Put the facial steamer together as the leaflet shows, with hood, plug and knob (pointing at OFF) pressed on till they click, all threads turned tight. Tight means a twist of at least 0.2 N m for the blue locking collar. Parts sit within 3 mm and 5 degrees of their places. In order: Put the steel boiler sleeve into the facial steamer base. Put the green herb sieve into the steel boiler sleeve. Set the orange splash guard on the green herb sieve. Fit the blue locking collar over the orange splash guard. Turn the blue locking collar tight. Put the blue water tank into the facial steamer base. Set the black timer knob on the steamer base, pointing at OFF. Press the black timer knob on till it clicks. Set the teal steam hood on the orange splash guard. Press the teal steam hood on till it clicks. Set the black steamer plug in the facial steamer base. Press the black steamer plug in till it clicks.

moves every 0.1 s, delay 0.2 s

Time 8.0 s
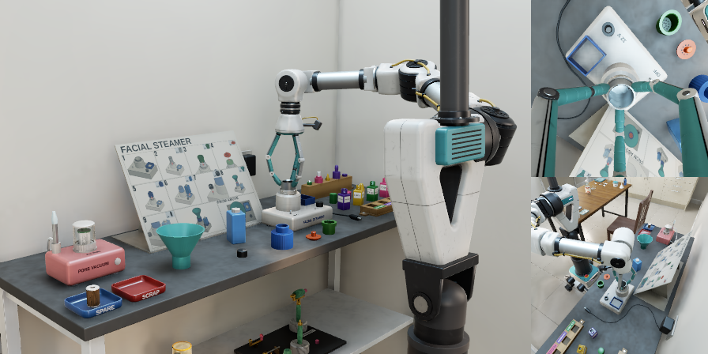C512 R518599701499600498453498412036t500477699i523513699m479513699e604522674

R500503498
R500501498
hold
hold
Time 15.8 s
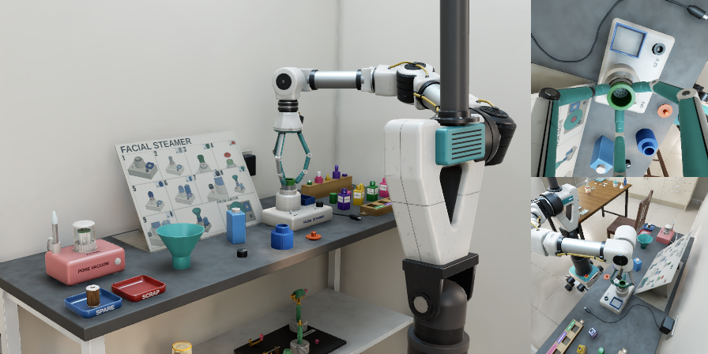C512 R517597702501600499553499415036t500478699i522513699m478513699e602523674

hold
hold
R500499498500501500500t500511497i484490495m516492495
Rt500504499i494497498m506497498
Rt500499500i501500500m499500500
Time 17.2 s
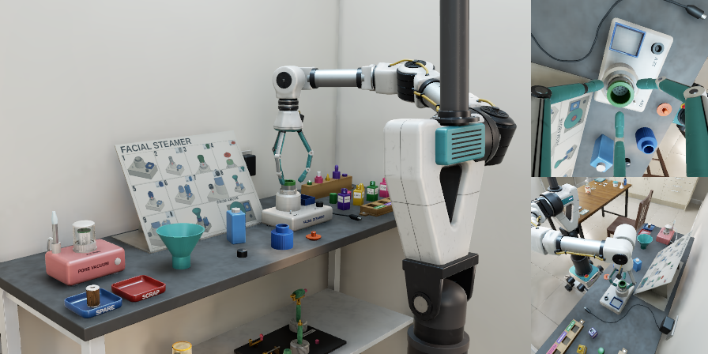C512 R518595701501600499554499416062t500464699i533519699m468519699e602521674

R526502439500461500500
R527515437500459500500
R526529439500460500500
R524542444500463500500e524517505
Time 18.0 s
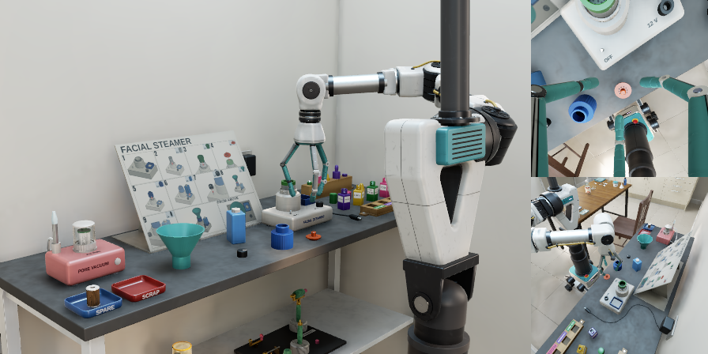C512 R531603669500600501596501473070t500459699i536521699m464521699e620523676

R503529493
R501515496
hold
hold
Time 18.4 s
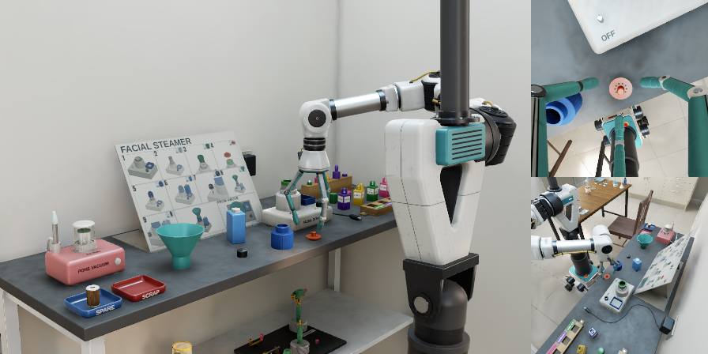C512 R533619664500600501599500486070t500459699i536521699m464521699e620530677

hold
hold
R500503499499500500500t500504500i496498500m504498500
R500508498
R501513498t500504500i496498500m504498500
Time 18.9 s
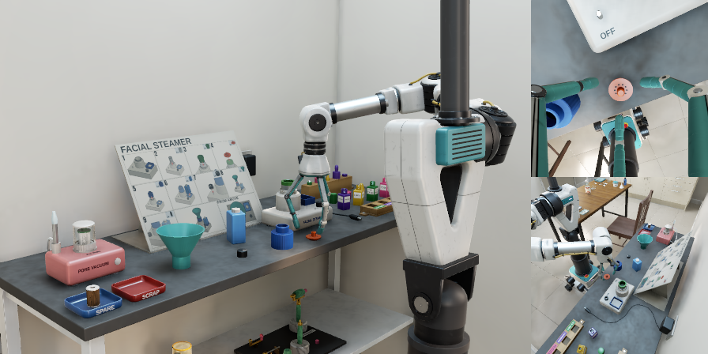C512 R534621663500600501599500486070t500459699i536521699m464521699e620530677

R501515498t500504500i496497500m504498500
R500513498t500504500i496497500m504497500
R500510499t500504500i496497500m504497500
R500506499t500504500i496498500m504497500
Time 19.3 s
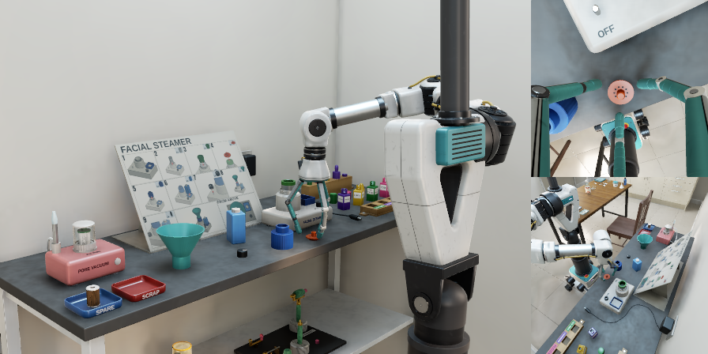C512 R534625663500600499599500486058t500464699i530517699m469518699e619532677

R500503499t500504500i496498500m504498500
Rt500504500i496498500m504498500
Rt500504500i496498500m504498500
Rt500504500i496498500m504498500
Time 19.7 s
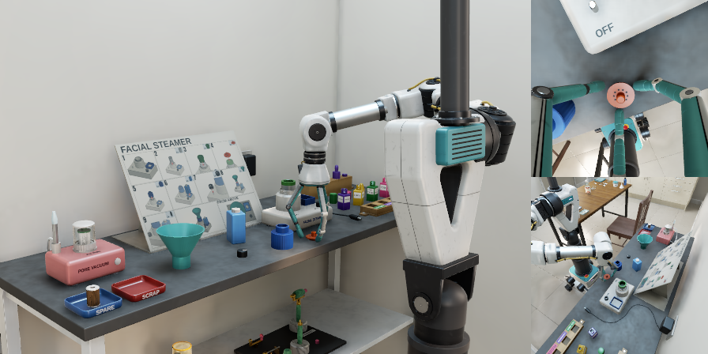C512 R534627663500600500599500486047t500470699i526515699m474515699e619534678

Rt500504500i496498500m504498500
Rt500504501i500501500m500501500
R500497499t500499501
R500486499t500503499i493496498m507496498
R499472501500499500500t500508497i487492496m513492496
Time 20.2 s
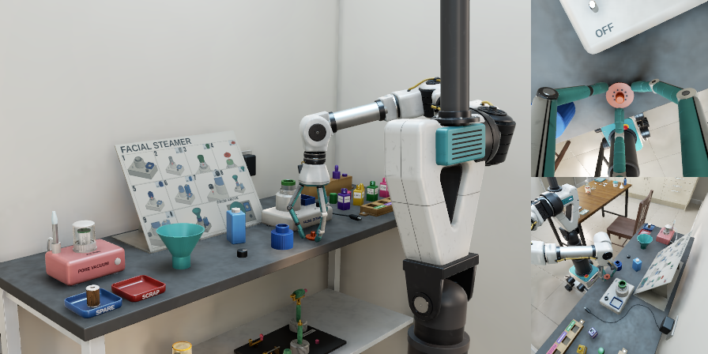C512 R534627663500600500599500486040t500475700i523514700m476514700e619534678

R496451506500496500500t500512496i483490495m517490495e505480497
R494435513500492500500
R489427524500486500500i483491495
R484428535500480500500
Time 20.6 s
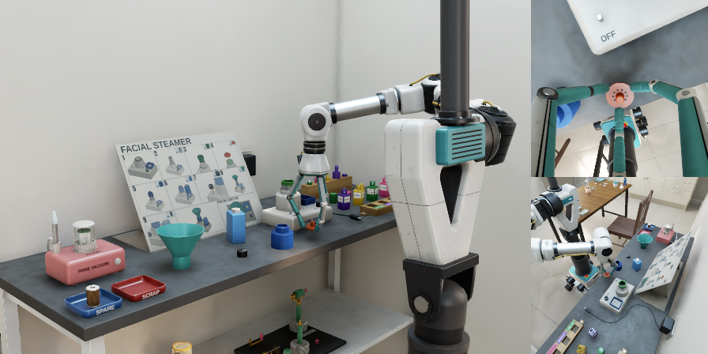C512 R533618665500600499599500488037t500476699i522512699m478513699e620531677

R478437547500474500500t500509498m517491495
R474449556500469500500
R471465562501466500500
R471479563501465500500e463498496
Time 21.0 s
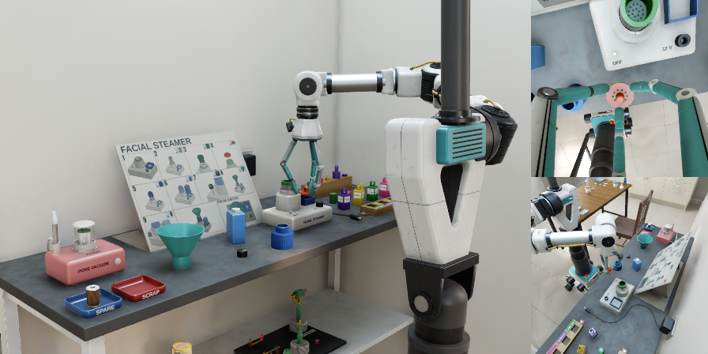C512 R528596677500600499599500511037t500476699i522512699m478513699e618523676

R476496554501470500500
R482506540501477500500
R490508524501485500500
hold
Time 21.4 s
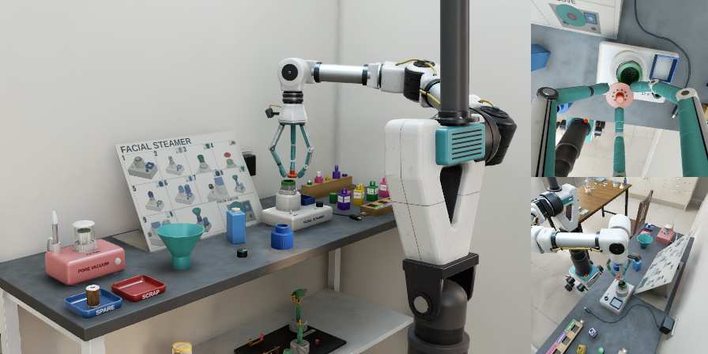C512 R519591696500600499589500545037t500476699i522512699m478512699e607522675

R498501503501497501500
Ri483492495m517492495
hold
hold
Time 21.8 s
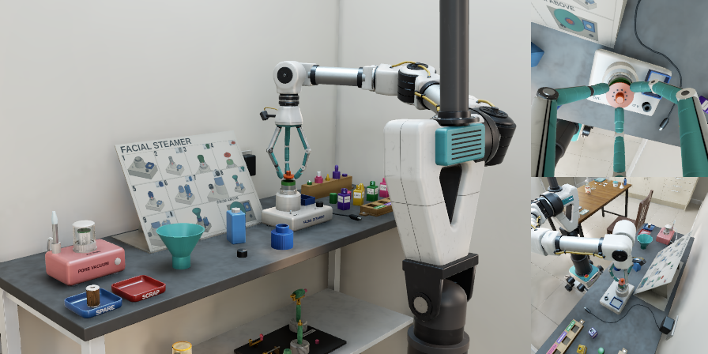C512 R517593701500600499585500553037t500476699i522512699m478512699e603524674

R500499498501500500500
R500500498
R500501498
R501502499501500499500
R501503499
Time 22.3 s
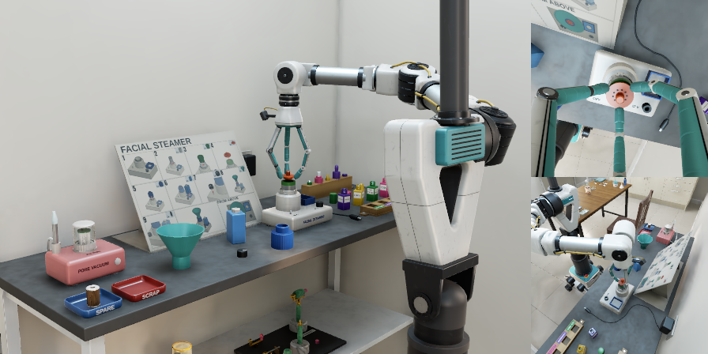C512 R517593701500600500585500553037t500476699i522512699m478513699e603524674

R500504498
R500505498i482493495
R500506498
R500505499
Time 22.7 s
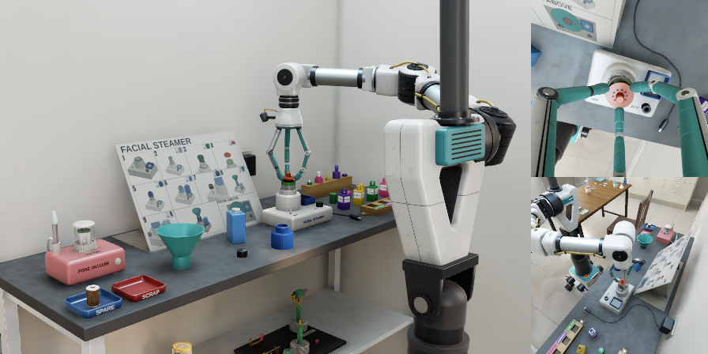C512 R518594701501600500585499553037t500476699i522512699m478513699e603524674

R500503499
hold
R500500498
hold
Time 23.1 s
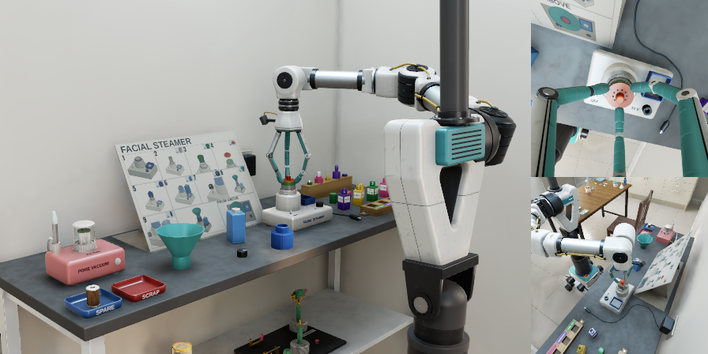C512 R518596701501600501585499553037t500476699i522513699m478513699e603525675

hold
R500500499500501500500t500505499i491496498m509496498
Rt500499500i500500501m500500501
Ri501500500m499500500
Rt500498500i501501500m499501500
Rt500498500i501501499m499501499
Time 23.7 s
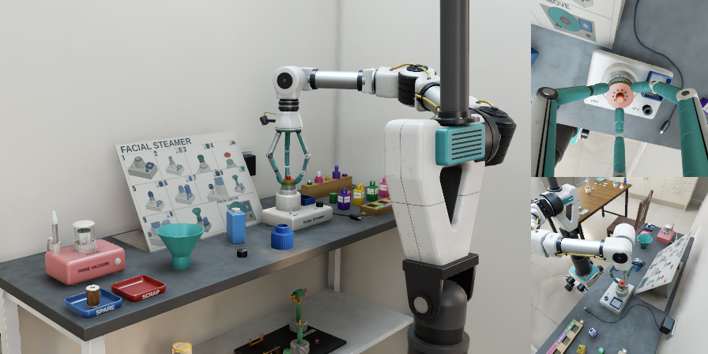C512 R518596701501600500585499553039t500475699i523513700m477513700e603525675

R500498498t500497500i502502500m498501500
R500492498t500492500i507504500m493504500
R500485496t500490500i509505500m492505500
R499476486500496500500t500492501m493504500
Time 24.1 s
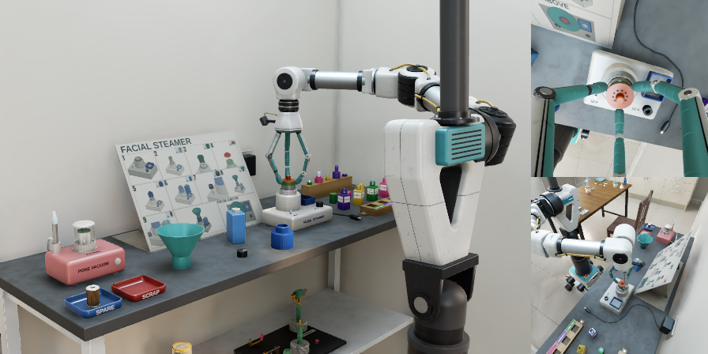C512 R518596701501600500585499552047t500470699i526515699m474515699e603525675

R497471472500490500500t500496501
R495474451500482500500
R494482434500476500500t500499500
R493492423500472500500
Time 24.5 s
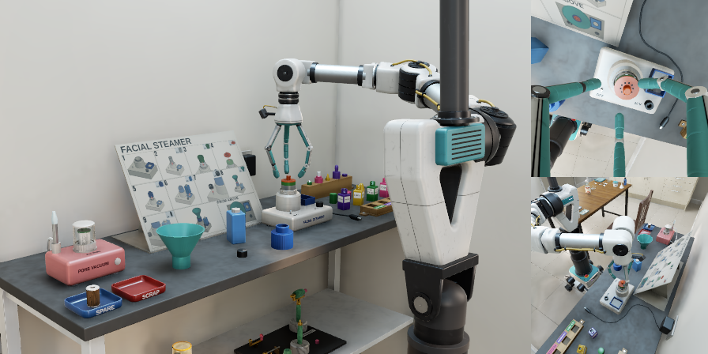C512 R517590696500600500582499557063t500462700i533519699m467519699e603523674

R493502418500470500500e496495498
R493515418499470500500
R493525420499470500500
R494539429499474500500
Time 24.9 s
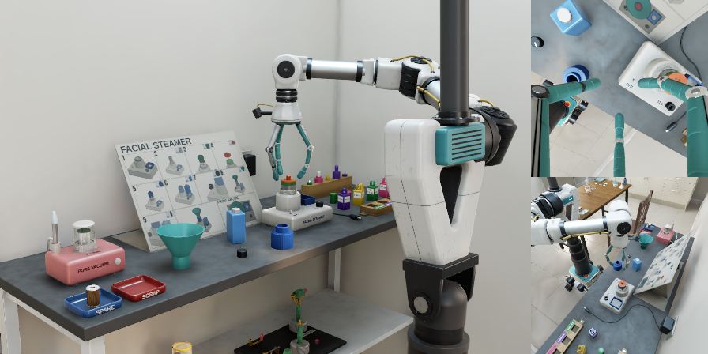C512 R514588673500600501561499579064t500461700i533519699m467519699e604520673

R495549441499478500500
R497550458499485500500
R499544475499491500500
R500529487
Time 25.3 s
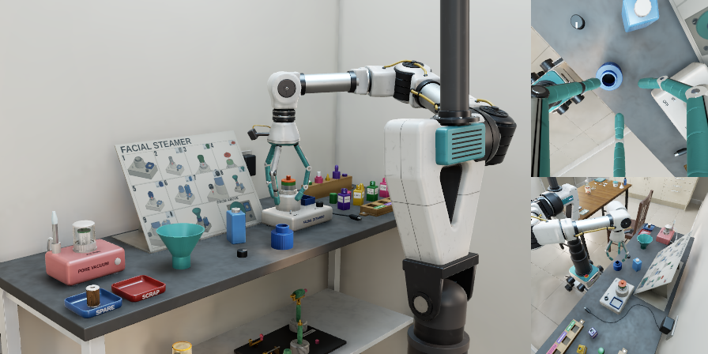C512 R512602650500600501534499594064t500461700i533519699m467519699e597525673

R500515494
hold
hold
hold
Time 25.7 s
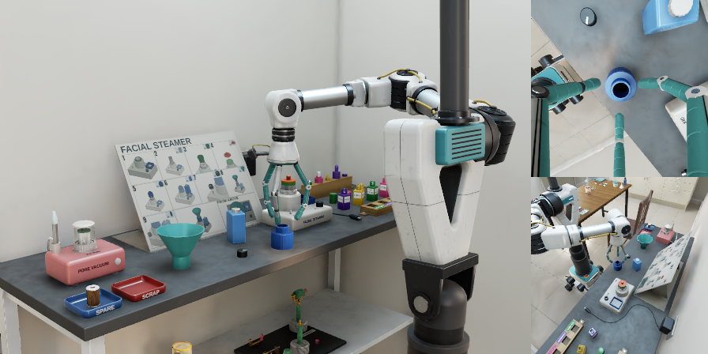C512 R512610647500600500531500595064t500461700i533519699m467519699e596528674

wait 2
R499503499t500503500i498498500m502499500
R499508500t500505500i496497500m504498500
R500513500t500505500m504498500
R500515500t500505500i496498500m504498500
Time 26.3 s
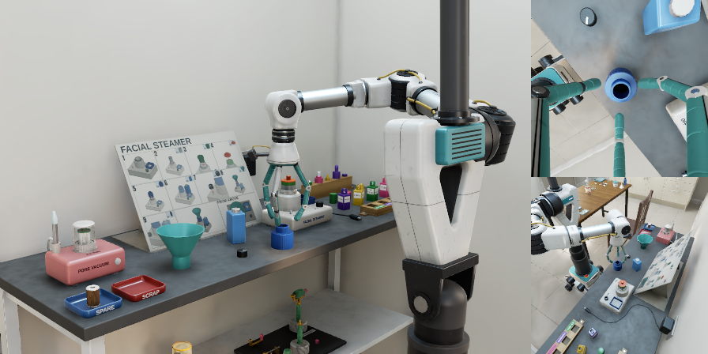C512 R512611647500600500531500595061t500463700i532518699m468519699e596529674

R500513499t500505500i496498500m504498500
R500510498t500505500i496498500m504498500e498503500
Rt500505500i496498500m504497500
Rt500505500i496498500m504497500
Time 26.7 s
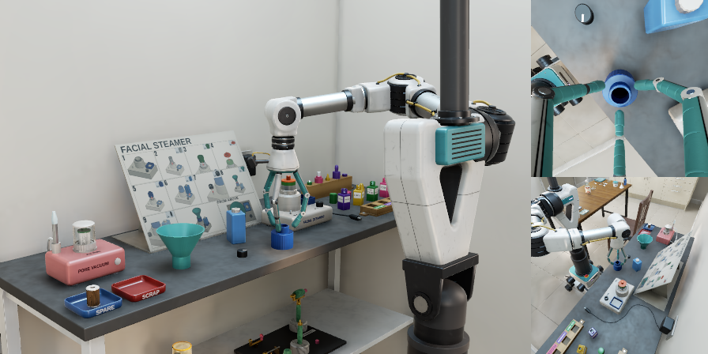C512 R512616647500600500531500595048t500471700i526515699m473516699e596531674

Rt500505500i496498500m504498500
Rt500505500i496498500m504498500
Rt500505500i496498500m504498500
Rt500505500i496497500m504498500
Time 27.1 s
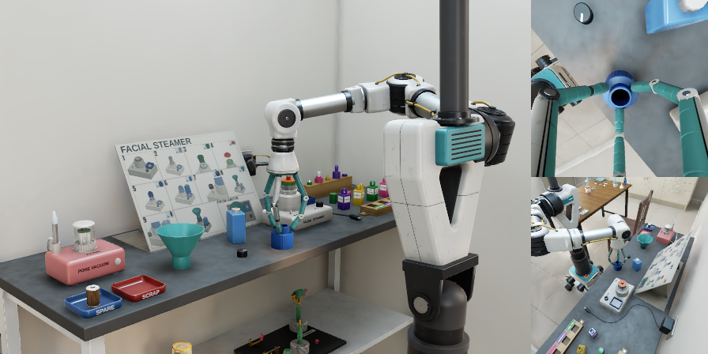C512 R512616647500600500531500595037t500476700i522513699m478513699e595531674

R500499499t500501500i496497500m501500500
R500497499t500506498i493496498m507496498
R500487500500499500500t500512496i485492495m515491495
R500472501500498500500t500515495i482490493m519489493
R501451507500495500500i483489493
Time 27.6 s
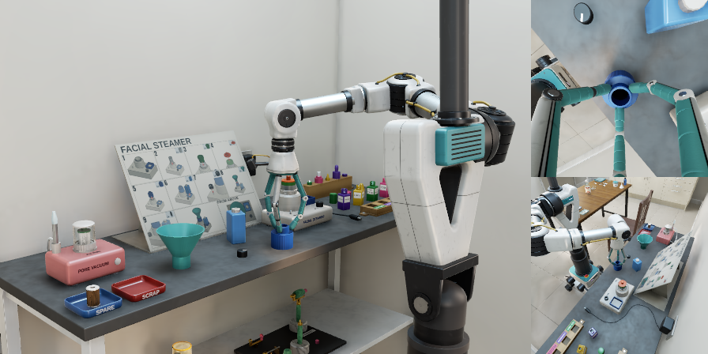C512 R512616647500600500531500595031t500480700i519512700m480512700e595531674

R502435515501492500500i483489493m519489493
R503428528500486500500i482489493
R505428540500481500500t500514495e514476497
R506437553500475499500i482488493m520488493e515481498
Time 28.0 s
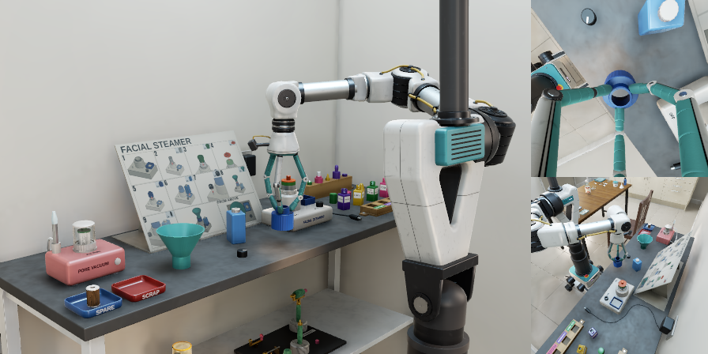C512 R512601650500600500525500597030t500481699i519511699m480511699e597526674

R507446562500471500500i481488493e511485498
R508459569501467500500t500515495m521488492
R508471574501464500500i480488492
R509484576501463500500
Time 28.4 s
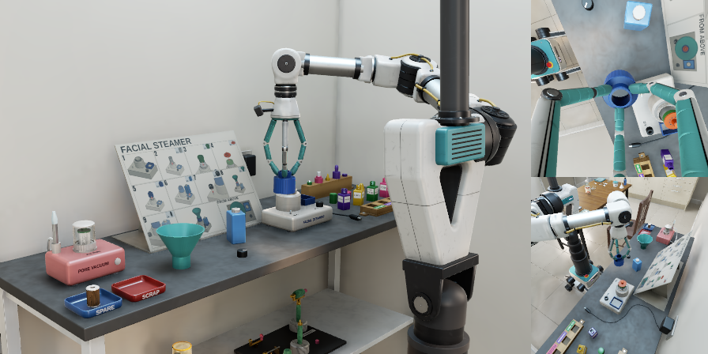C512 R514582668500600500498500600029t500481698i518511699m480511699e602519673

R509496573501464499500
R507508559501470499500
R505515542501478500500
R503514523
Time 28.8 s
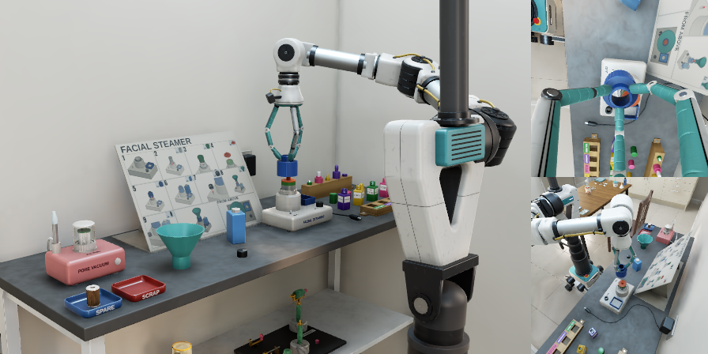C512 R517577692500600499460500592029t500481698i518512699m481511699e603519673

R502508511501494500500
hold
hold
hold
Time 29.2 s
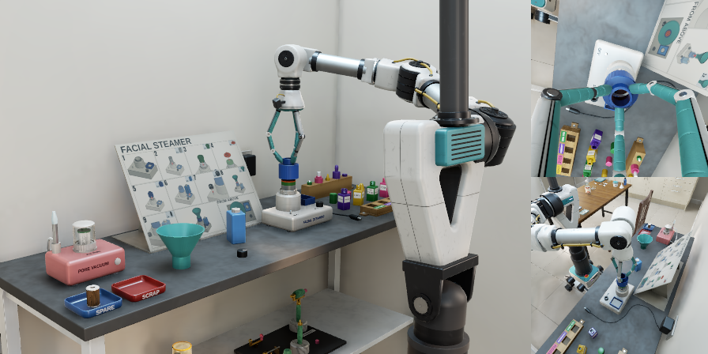C512 R518581701500600500447500585029t500481698i518512699m481511699e602522674

hold
R500499497501500501500
R500501497
R500502497502500501500
R500503497502500502500
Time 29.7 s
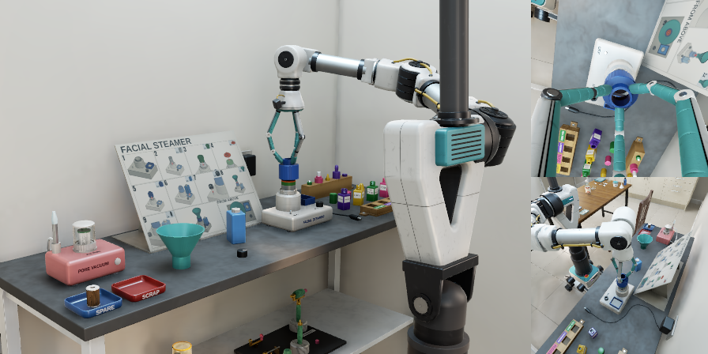C512 R518582701500600500447500585029t500481698i518512699m481511699e602522674

R500504497
R501505497501500501500
R501505498
R500506498t500514496i480487492m522488492
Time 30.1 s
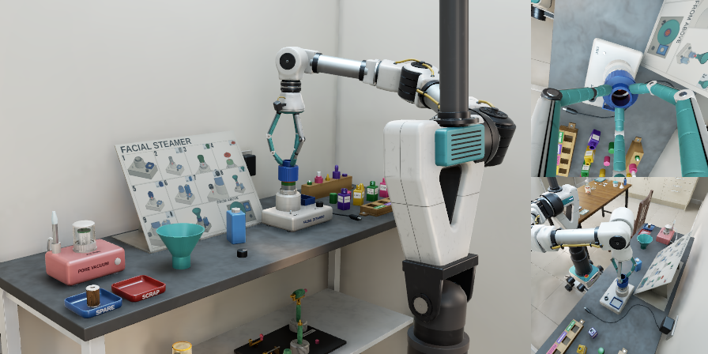C512 R518583700498600502447497585029t500481698i518512699m481511699e604523674

R500506498
R500506498
R500506499
R500506499
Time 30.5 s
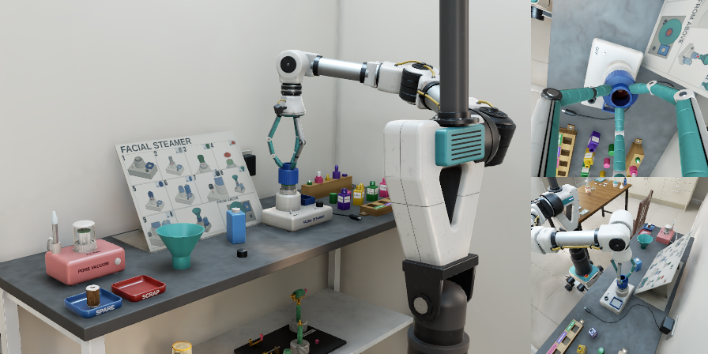C512 R518585700498600502447497585029t500481698i519511699m481511699e605524675

R500506499
R500506498
R500506498
R500506498
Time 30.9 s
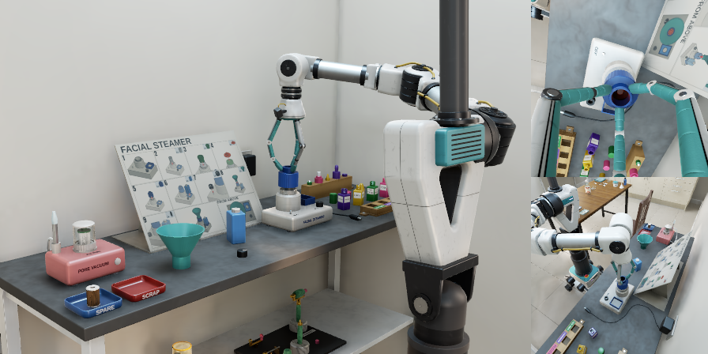C512 R518588700498600503447497585029t500481699i519511699m481511699e605525675

R500506498
R500506498
R500505498
hold
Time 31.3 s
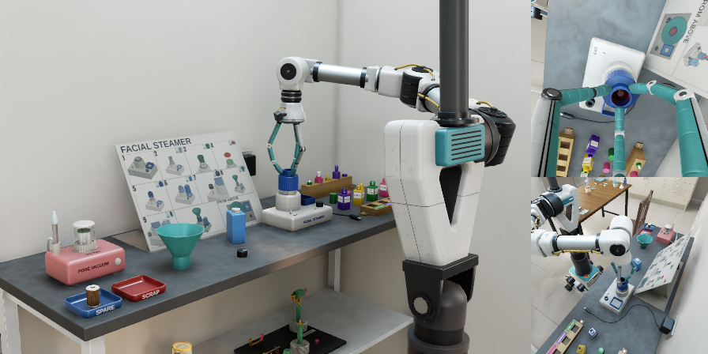C512 R518590700498600503447497585029t500481699i519511699m481511699e605526675

hold
R500501498500503500500t500517495i476486490m525485490
R500500498500519500500t500521493i471483487m530482487
R500500498500538501500t500522493i470482486m531482486
